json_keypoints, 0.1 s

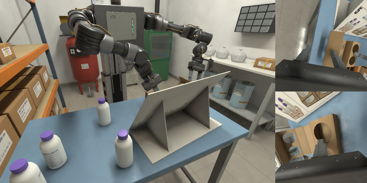R 489 45 916, 25 43 -87, -15 -87 -47, 0. L 528 307 960, 26 -36 -90, -15 -93 33, 68. Base. Camera 1018 -436 1294, -76 47 -45, 53 85 -1
{"right": {"points": [458.6, -6.9, 1019.6, 490.5, 53.2, 920.3, 487.4, 35.9, 910.8]}, "left": {"points": [497.0, 350.2, 1067.8, 521.1, 266.5, 974.4, 534.7, 348.2, 945.8]}, "base": [0.0, 0.0, 0.000]}

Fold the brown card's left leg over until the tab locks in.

{"right": {"points": [460.1, -5.4, 1010.7, 491.7, 54.0, 910.9, 488.6, 36.5, 901.5]}, "left": {"points": [496.8, 336.9, 1072.2, 517.9, 235.6, 992.0, 533.3, 328.6, 946.8]}}
